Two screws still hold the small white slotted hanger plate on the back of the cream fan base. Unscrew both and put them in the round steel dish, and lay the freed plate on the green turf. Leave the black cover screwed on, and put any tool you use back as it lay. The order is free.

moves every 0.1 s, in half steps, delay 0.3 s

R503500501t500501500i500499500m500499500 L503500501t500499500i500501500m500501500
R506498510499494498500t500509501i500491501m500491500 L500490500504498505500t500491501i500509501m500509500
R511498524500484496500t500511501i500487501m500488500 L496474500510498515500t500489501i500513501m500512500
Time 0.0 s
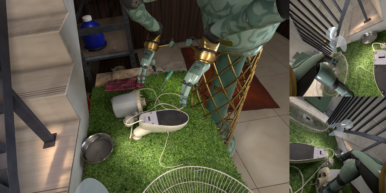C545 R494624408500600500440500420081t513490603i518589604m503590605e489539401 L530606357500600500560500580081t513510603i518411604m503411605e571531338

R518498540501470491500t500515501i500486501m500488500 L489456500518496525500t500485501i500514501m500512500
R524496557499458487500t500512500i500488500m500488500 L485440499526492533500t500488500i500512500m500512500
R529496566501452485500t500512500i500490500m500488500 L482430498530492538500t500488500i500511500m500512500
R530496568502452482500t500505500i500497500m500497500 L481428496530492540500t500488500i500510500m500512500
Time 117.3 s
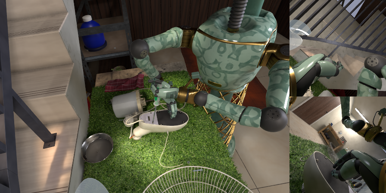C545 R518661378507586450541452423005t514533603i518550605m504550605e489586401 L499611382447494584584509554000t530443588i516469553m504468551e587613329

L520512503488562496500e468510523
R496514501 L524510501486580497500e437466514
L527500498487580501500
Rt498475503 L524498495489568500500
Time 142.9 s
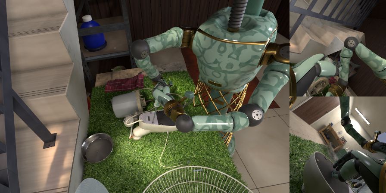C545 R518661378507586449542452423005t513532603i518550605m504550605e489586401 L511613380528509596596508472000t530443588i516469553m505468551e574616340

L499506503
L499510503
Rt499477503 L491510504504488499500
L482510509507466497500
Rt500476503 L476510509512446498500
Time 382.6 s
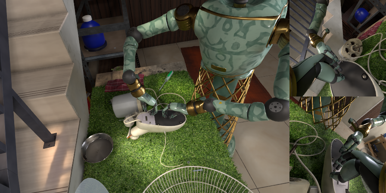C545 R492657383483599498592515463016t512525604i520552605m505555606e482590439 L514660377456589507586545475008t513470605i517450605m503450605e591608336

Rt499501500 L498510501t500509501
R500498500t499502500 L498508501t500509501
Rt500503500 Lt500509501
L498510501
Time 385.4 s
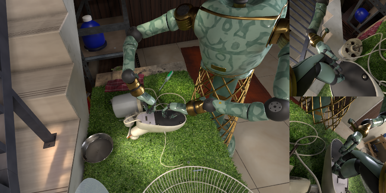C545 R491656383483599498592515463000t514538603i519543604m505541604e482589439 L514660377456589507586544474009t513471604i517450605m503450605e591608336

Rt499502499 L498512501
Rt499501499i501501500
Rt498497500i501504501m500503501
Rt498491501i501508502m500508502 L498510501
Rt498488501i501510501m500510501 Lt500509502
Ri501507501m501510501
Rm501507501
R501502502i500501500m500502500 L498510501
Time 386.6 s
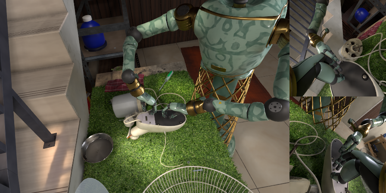C545 R491656383484599498592515463014t512526604i521553605m505552605e482589439 L514660377456589507586544475009t513471605i517450605m503450605e591608336

hold
Rt500501500
Rt500505500i500494500m500495500
hold
Rt500505500i500493500m500495500
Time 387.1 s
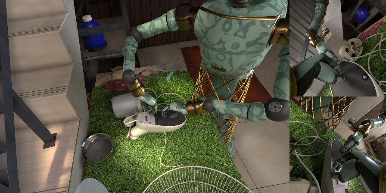C545 R492657383484599498592515463012t513527605i520552606m506551605e482590439 L514660377456589507586545475009t513471605i517450605m503450605e591608336

Rt500505500m500495500 Lt499510501
Rt500505500i499498499m500495500
R499502503m500498500 Lt499510501
Rt500504498i499495498m500498498
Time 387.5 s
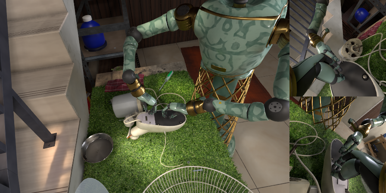C545 R492656383484599498592514463003t513532605i521547607m506546606e482590439 L514660377456589508586545475009t513471605i517450605m503450605e591608336

hold
hold
Ri500498500
hold
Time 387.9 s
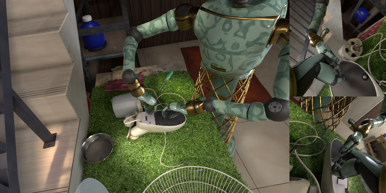C545 R492657383483599498592515463000t513534604i520544605m506546605e482590439 L514660377456589508586545475009t513471604i517450605m503450605e591608336

hold
R501500502502486499500 Lt499509502
R500500500506468500500
R500500500509452501500
R500500500509442501500
R500500500511434502500
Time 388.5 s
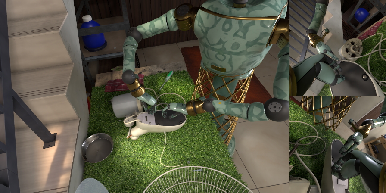C545 R492657383484599498594515470000t513533604i520542605m506546605e481590436 L514660377456589507586545475009t513471604i517450605m503450605e591608336

R500500500511430502500e510508443
R501500502511428502500 Lt499508502
R501502502511428502500 L498510501
R500502500511430502500
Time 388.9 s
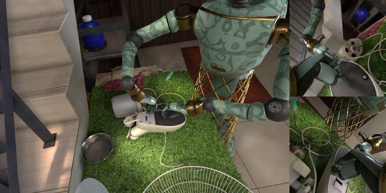C545 R491656382484599498597516517000t513533604i520543605m506544604e482591424 L514660377456589507586545475009t513471604i517450605m503450605e591608336

R501502502511430502500i499499499e515502456
R501502502511428500500m500501501 L498510501
R501502502513430499500
R500500500511438500500i500499500
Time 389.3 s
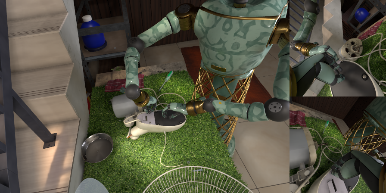C545 R492656382483599498573514567000t513534604i520542605m505542603e485591414 L514660377456589508586545475008t513471604i517450605m503450605e591608337

R501502502507448502500
R501502502505460502500 Lt499509503
R501502502504472500500
R499502503502486499500
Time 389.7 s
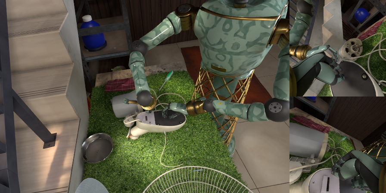C545 R492656382484599498531507595000t513534604i520543605m505541603e488590407 L514660377456589508586545475008t513470604i517450605m503450605e591608336

Lt499510502
R499502503500500500500
Lt499511501
hold
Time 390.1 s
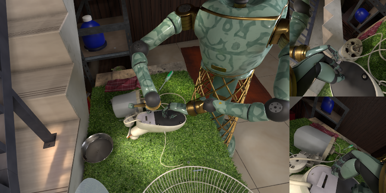C545 R492656382484599498514504599000t514534604i520543605m505541603e488589406 L514660377456589508586545475008t513470605i517450605m503450605e591608336

Lt499512501
R499500503
R499498503e500488494
R499498503e500486489
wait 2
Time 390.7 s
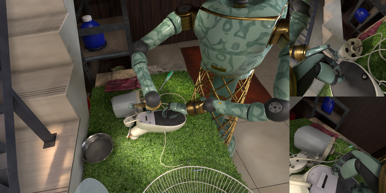C545 R492656382484599498514504599000t513534604i520543605m505542604e488588405 L514660377456589508586545475009t513471604i517450605m503450605e591608336

hold
hold
Rt500501500i500499500m500502501
Rt500498500i500504500m500505501
Rt500494501i501509501m500509501 Lt499511503
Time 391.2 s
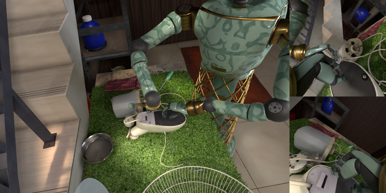C545 R492656382484599498514504599000t513534604i520543605m505542604e488587405 L514660377456589508586545475009t513471604i517450605m503450605e591608336

Rt500493501i501510501m500509501
R501500502i500507500
Lt499511502
Rt500498500 L498510501
hold
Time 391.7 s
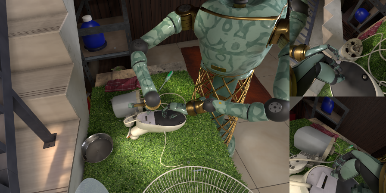C545 R492656382484599498514504599011t513528605i521551606m505551605e488587405 L514660377456589508586545475009t513471605i517450605m503450605e591608336

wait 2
R499502503
R499506503
R499508503
hold
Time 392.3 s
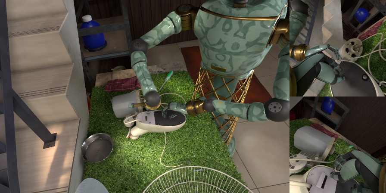C545 R492656382484599498514504599013t513526605i520552605m505552605e488587405 L514660377456589508586545475009t513471605i517450605m503450605e591608336

hold
hold
R500500504
R501500508 Lt499511501
R501500508
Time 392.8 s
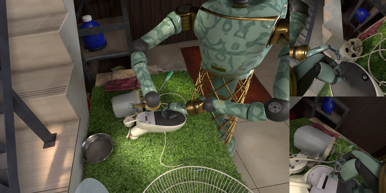C545 R492657382484599498514504599013t513526605i520552605m505552605e488588405 L514660377456589508586545475009t513471605i517450605m503450605e591608336

hold
hold
R501502502
hold
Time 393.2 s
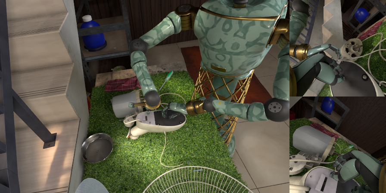C545 R492657384484599498514504599014t513526605i520552605m505552605e488587406 L514660377456589507586545475010t513472604i517450605m503450605e591608336

R501500502
Lt500510502
R501500497 Lt500509502
R500500494
hold
R499500498
hold
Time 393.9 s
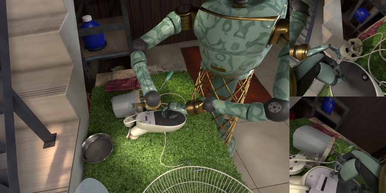C545 R492657383484599498514504599014t513526605i520552605m505552605e488587405 L514660377456589507586545475009t513472604i517450605m503450605e591608336

L500510500
Lt500508502
R499500498 Lt500508503
R499500492
R499500492
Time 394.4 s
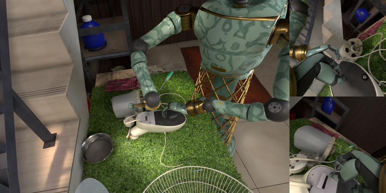C545 R492656382484599498514504599014t513526605i520552605m505552605e488587405 L514660377456589507586545475009t513471604i517450605m503450605e591608336

R499502496
R499502498 Lt500510502
hold
Lt500511501
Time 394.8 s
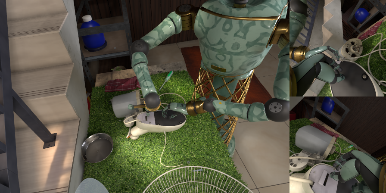C545 R492656381484599498514504599014t513526605i520552605m505552605e489588404 L514660377456589508586545475008t513470605i517450605m503450605e591608336

hold
Lt499511501
hold
R499500503 Lt499511502
R499502503
R499502503
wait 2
R501500508
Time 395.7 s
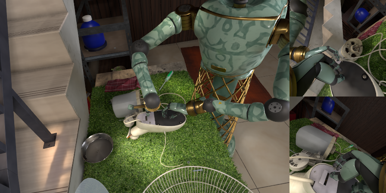C545 R492657381484599498514504599014t513526605i520552605m505552605e489588404 L514660377456589508586545475009t513471604i517450605m503450605e591608336

R501500515
R501502513
hold
R501500502
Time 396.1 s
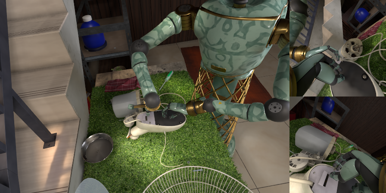C545 R492657382484599498514504599014t513526605i520552605m505552605e488587405 L514660377456589508586545475009t513471604i517450605m503450605e591608336

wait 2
R501496502
R502490499500504500500
R502486495497518499500
R503484490493534498500
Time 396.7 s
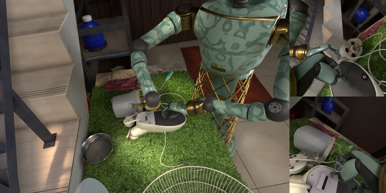C545 R492656383484599498514504599014t513526605i520552605m505552605e488587405 L514660377456589508586545475009t513471604i517450605m503450605e591608336

R503488486491550499500e497504508
R502494484491558499500
R502498484491560499500
R502500482489562498500
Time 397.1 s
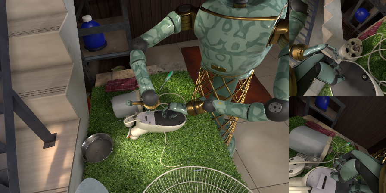C545 R492653381484599498532507594014t513526605i520552605m505552605e487586406 L514660377456589508586545475009t513471604i517450605m503450605e591608336

R502500482489562498500 Lt499511503
R502500482491560499500
R502500482491560499500e493508522
R502500482489560498500e491510531
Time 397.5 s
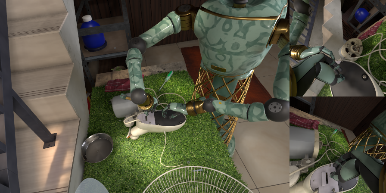C545 R493653377484599498572513568014t513526605i520552605m505552605e486586409 L514660377456589508586545475009t513471604i517450605m503450605e591608336

R502502482489560498500
R502502482489560500500
R501504485489562500500 Lt500512501
R501506487490560497500
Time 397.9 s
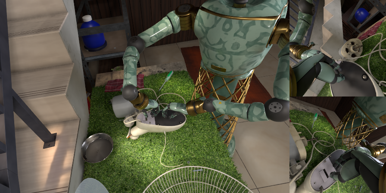C545 R493653373484599498595516527014t513526605i520552605m505552605e484588415 L514660377456589508586545475008t513470605i517450605m503450605e591608336

R500508489490554497500 L498510501
R499510492491546499500
R500512496496530500500
R501512497498512501500
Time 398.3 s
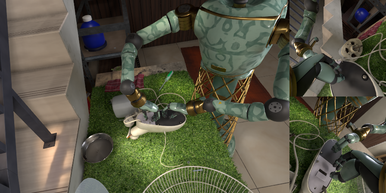C545 R493653369484599498597515481014t513526605i520552605m505552605e482588422 L514660377456589508586545475009t513471604i517450605m503450605e591608336

R500510500
R500506500500500500500
Lt500510502
hold
